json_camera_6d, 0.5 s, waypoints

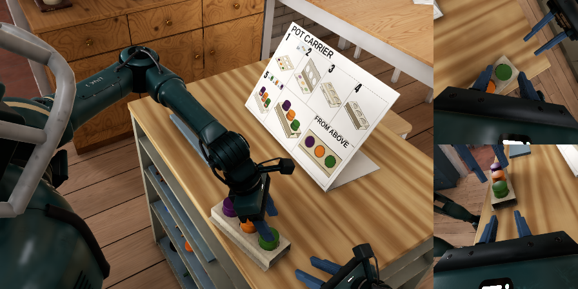R 188 254 781, -56 -9 83, 77 -42 48, 36. L 113 166 810, 43 73 53, -22 65 -73, 55. Camera 769, 0 -74 -68
{"right": {"position": [0.188, 0.254, 0.781], "rotation": [-0.309, -0.902, -0.301, 0.772, -0.423, 0.475], "gripper": 0.036}, "left": {"position": [0.113, 0.166, 0.810], "rotation": [0.874, -0.199, -0.443, -0.220, 0.651, -0.727], "gripper": 0.055}}

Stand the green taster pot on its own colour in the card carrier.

{"right": {"position": [0.188, 0.254, 0.781], "rotation": [-0.309, -0.902, -0.300, 0.772, -0.423, 0.475], "gripper": 0.036}, "left": {"position": [0.045, 0.138, 0.782], "rotation": [0.875, -0.198, -0.442, -0.220, 0.651, -0.727], "gripper": 0.055}}
